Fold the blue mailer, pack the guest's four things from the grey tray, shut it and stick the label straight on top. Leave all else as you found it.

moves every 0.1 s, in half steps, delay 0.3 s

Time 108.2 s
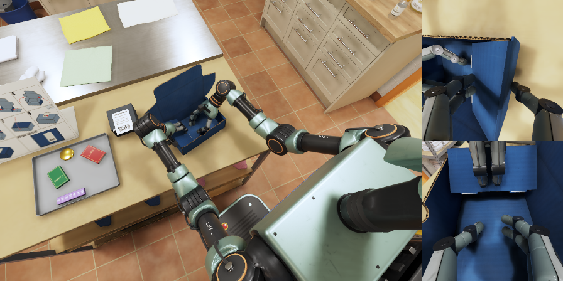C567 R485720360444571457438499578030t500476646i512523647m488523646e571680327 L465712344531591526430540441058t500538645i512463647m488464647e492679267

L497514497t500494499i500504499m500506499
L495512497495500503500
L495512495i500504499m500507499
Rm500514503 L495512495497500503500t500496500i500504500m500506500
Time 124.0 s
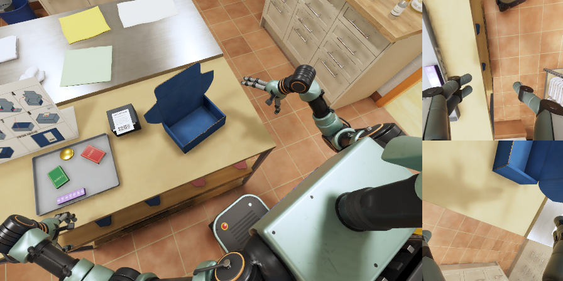C567 R555687380460587530425450544126t500398625i512600630m488602629e632686332 L378704243500600500524500403071t500545646i512457646m488456647e449657208

B487537444
B486543436
B484548427
B484549425
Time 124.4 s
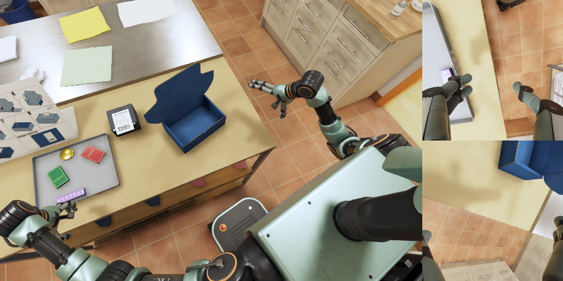C567 R563687375462587533429450551126t500398625i512600630m488602629e635686320 L375703253500600500515500401071t500545646i512457646m488456647e441657211

B484551421
B485550423
B485549425
B485546429
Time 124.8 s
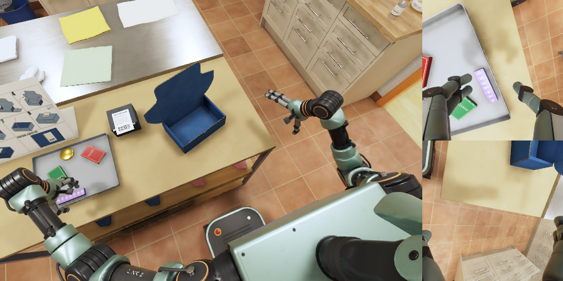C567 R577687358470587540441450564126t500398625i512600630m488602629e637686290 L368704277500600500495500400071t500545646i512457646m488456647e426657223

B487540439
B488534448
B491526459
B494517472
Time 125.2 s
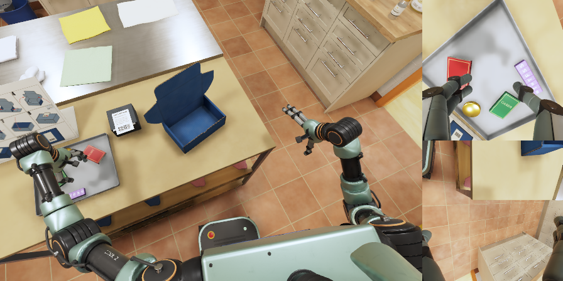C567 R589687338479587545456450575126t500398625i512600630m488602629e633686258 L367704304500600500473500404071t500545646i512457646m488456647e412657239

B497509485
hold
hold
hold
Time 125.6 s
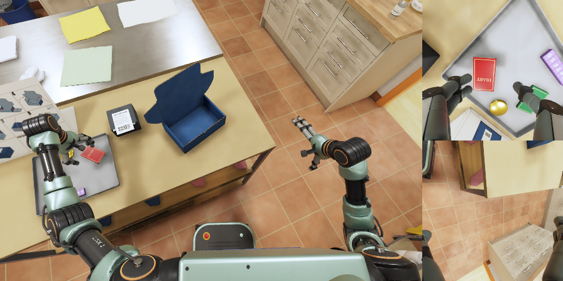C567 R593687325485587548466450580126t500398625i512600630m488602629e628686241 L370704320500600500461500408071t500545646i512457646m488456647e406657250

hold
hold
hold
hold
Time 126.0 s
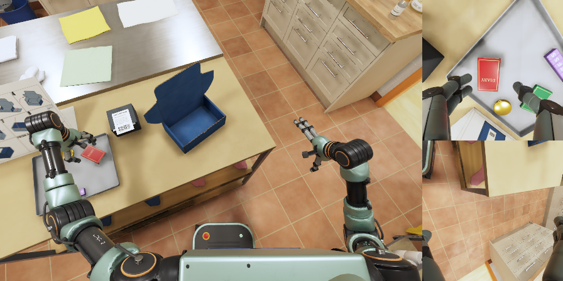C567 R594687324486587548467450580126t500398625i512600630m488602629e627686240 L371704321500600500460500408071t500545646i512457646m488456647e406657250

hold
L500524508
L496552515502500499500
L496562515
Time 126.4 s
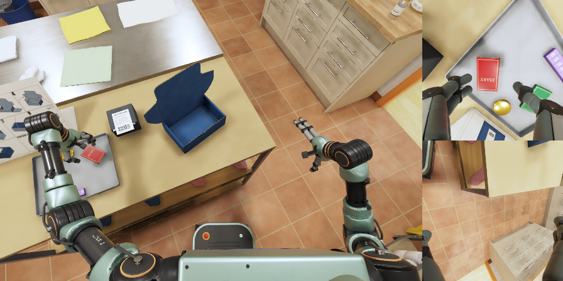C567 R594687324486587548467450580126t500398625i512600630m488602629e627686240 L370704321500600500461500408071t500545646i512457646m488456647e405657250

L497556510
L501548504
L502540499
L501524496
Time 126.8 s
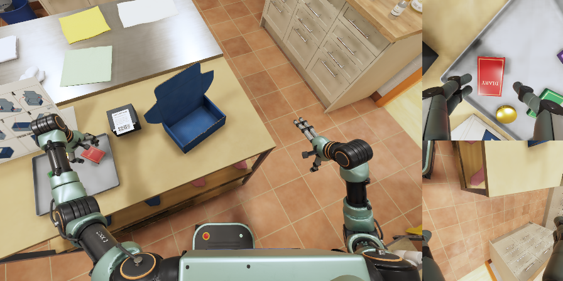C567 R594687324486587548467450580126t500398625i512600630m488602629e627686240 L369713323501600501461501408071t500545646i512457646m488456647e409659254

hold
hold
hold
Lt500496500i500504500m500504500
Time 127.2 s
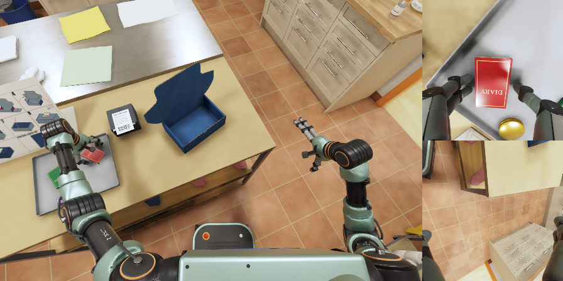C567 R594687324486587548467450580126t500398625i512600630m488602629e627686240 L369721324501600501461501408071t500544646i512457646m488456647e411660256

Lt500488500i500512500m500512500
Li500512500
Lt500488500i500511500m500512500
Lt500498500i500501500m500501500
Lt500494499i500503500m500502500
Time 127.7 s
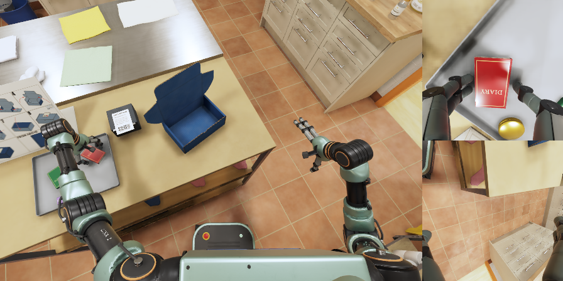C567 R594687324486587548467450580126t500398625i512600630m488602629e627686240 L369721324500600501461501408066t500543646i512460646m488459647e411660256

Lt500489498i500506499m500505499
Lt500488498i500507499m500506499
L502504499t500487498i500509499m500508499
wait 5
L502502499
L502492499
L502476499
L501440498
L501414496
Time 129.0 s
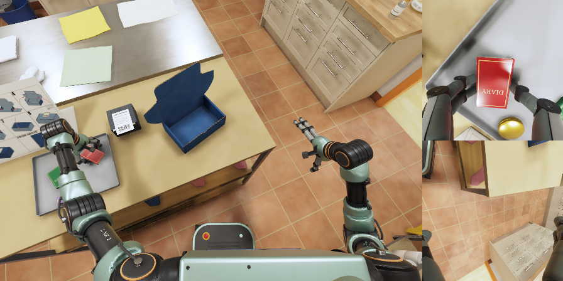C567 R594687324486587548467450580126t500398625i512600630m488602629e627686240 L369721324500600501461501408053t500537645i512466646m488466646e411660256

L503434497502500501500
L503472497
hold
L501498498
